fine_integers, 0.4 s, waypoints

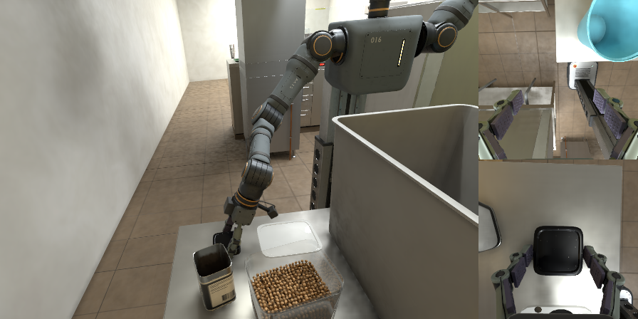R 460 -594 18, 0 -41 -91, -100 -1 0, 81. L 402 337 444, 0 0 -100, 0 -100 0, 106. Camera 971 -574 540, -89 5 -46, 10 99 -7
45960,-59358,1809,19959,-19852,4228,8085,40240,33657,44443,-31405,4,27,10600

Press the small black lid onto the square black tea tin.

45839,-59380,1987,19960,-19854,4233,6793,40214,33656,44454,-31410,5,9,10600
